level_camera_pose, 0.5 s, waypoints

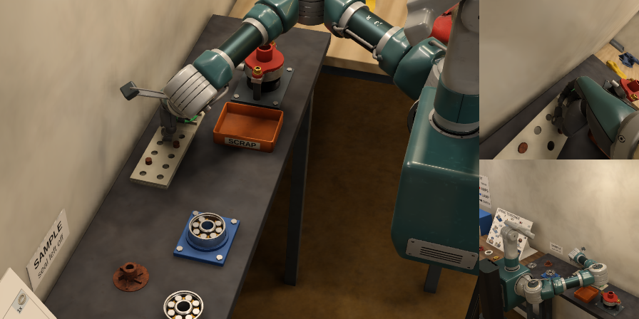R -140 1011 1200, -19 98 3, -9 -5 99, 1, tips 18 34 106, 19 57 107, 6 44 66, -10 41 58, -22 41 53. Camera 1025, 0 67 74, 100 -1 0
R465753550481598503491495599001t500500500i500500500m500500500r500500500l500500500

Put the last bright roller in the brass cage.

R470743540481598500472495596000t501503498i501496498m500500499r500502499
